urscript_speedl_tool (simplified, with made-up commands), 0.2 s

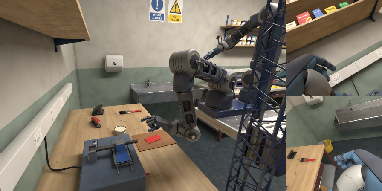R 507 25 1210, -80 47 -38, -16 44 89, 81, tips 13 -10 103, 18 89 104, 3 90 105, -11 90 102. L 20 346 646, -85 47 25, 51 84 16, 38, tips 13 -5 105, 13 -75 106, 5 -36 62, -8 -34 55. Camera 565, 0 28 96, 100 -1 0

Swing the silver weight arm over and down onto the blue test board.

halt
